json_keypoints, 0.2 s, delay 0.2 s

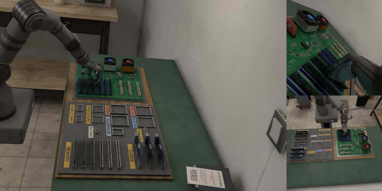R 425 237 49, 0 0 -100, 100 0 0, 0, tips 13 34 105, 20 45 106, 5 46 105. Base. Camera 381 -1149 798, 17 85 -49, 98 -12 13
{"arm": {"points": [425.6, 236.4, 168.5, 415.4, 236.7, 48.5, 435.4, 236.7, 48.5], "thumb": [12.7, 33.9, 104.6], "index": [20.0, 45.2, 105.8], "middle": [5.3, 45.6, 105.1]}, "base": [0.0, 0.0, 0.000]}

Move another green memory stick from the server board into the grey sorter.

{"arm": {"points": [425.4, 236.3, 181.9, 415.1, 236.6, 61.9, 435.4, 236.6, 61.9], "thumb": [14.6, 52.8, 96.1], "index": [17.0, 33.2, 100.8], "middle": [4.2, 37.2, 100.7]}, "base": [0.0, -0.1, 0.000]}
